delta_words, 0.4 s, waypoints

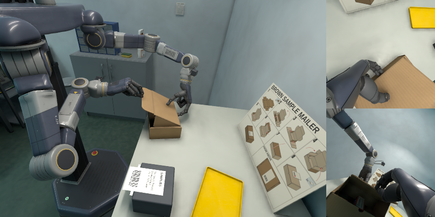R -83 359 623, 77 63 10, 63 -77 7, 0, tips 16 48 122, 25 51 123, 7 53 124, -10 42 56, -22 41 51. L 80 440 651, -70 64 -32, -71 -68 17, 60, tips 14 -9 125, 24 -83 125, 7 -84 125, -10 -40 66, -21 -39 60. Base. Camera 1319, 3 56 83, 100 -6 0

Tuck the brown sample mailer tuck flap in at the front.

R right 1 down 15 near 1 tipright 2t506533477i495488494m498481488r500500500l501499501 L left 2 near 1 tipaway 0 close 8t501496499i499502500m500503499r500500498l500499499 B500500500
